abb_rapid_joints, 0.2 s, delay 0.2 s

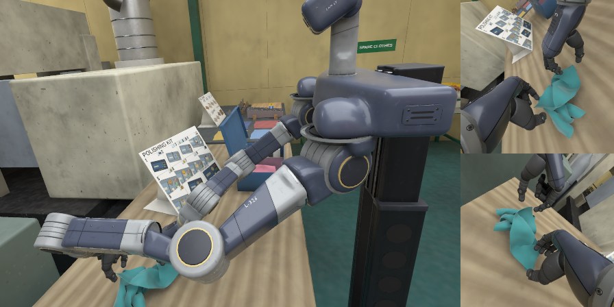R joints -15 57 -70 69 15 -87 80, 498 137 51, 1 0 -100, 100 -7 1, 45, tips 15 17 125, 21 76 126, 4 76 125, -13 77 122, -28 79 109. L joints 27 71 -59 34 91 -88 -88, 614 219 89, 0 0 -100, -4 100 0, 18, tips 15 -23 124, 15 -70 125, 6 -44 74, -10 -40 66, -22 -39 59. Torso joints 596. Base. Camera 192 706 603, 18 -92 -35, -98 -16 -8
T_ROB_R: MoveAbsJ [-15.1,56.6,-69.7,68.7,14.6,-87.4,80.0], vmax, fine, tool0;
T_ROB_R: g_MoveTo 44.7;
T_ROB_R: Set_thumb [15.2,16.6,124.9];
T_ROB_R: Set_index [21.3,76.4,125.7];
T_ROB_R: Set_middle [3.8,76.1,125.2];
T_ROB_R: Set_ring [-12.7,77.4,121.9];
T_ROB_R: Set_little [-27.9,79.2,109.3];
T_ROB_L: MoveAbsJ [27.3,70.6,-58.7,33.8,90.8,-87.7,-87.8], vmax, fine, tool0;
T_ROB_L: g_MoveTo 18.5;
T_ROB_L: Set_thumb [14.8,-23.5,124.1];
T_ROB_L: Set_index [15.3,-70.3,124.9];
T_ROB_L: Set_middle [6.2,-43.6,74.4];
T_ROB_L: Set_ring [-10.0,-40.1,66.2];
T_ROB_L: Set_little [-21.6,-39.4,59.3];
Set_torso [596.0];
Set_base [0.0,0.0,0.0];

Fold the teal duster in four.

T_ROB_R: MoveAbsJ [-16.5,55.9,-69.8,65.4,13.8,-84.6,80.6], vmax, fine, tool0;
T_ROB_R: g_MoveTo 44.6;
T_ROB_R: Set_thumb [15.2,16.7,124.9];
T_ROB_R: Set_index [21.3,76.3,125.7];
T_ROB_R: Set_middle [3.8,76.0,125.2];
T_ROB_R: Set_ring [-12.7,77.2,121.9];
T_ROB_R: Set_little [-27.8,79.0,109.3];
T_ROB_L: MoveAbsJ [26.2,69.9,-58.5,31.3,90.5,-87.0,-90.1], vmax, fine, tool0;
T_ROB_L: g_MoveTo 18.6;
T_ROB_L: Set_thumb [14.8,-23.4,124.1];
T_ROB_L: Set_index [15.1,-70.6,124.9];
T_ROB_L: Set_middle [6.1,-43.6,74.5];
T_ROB_L: Set_ring [-10.0,-40.2,66.4];
T_ROB_L: Set_little [-21.3,-39.5,59.2];
Set_base [-0.1,-0.1,0.0];
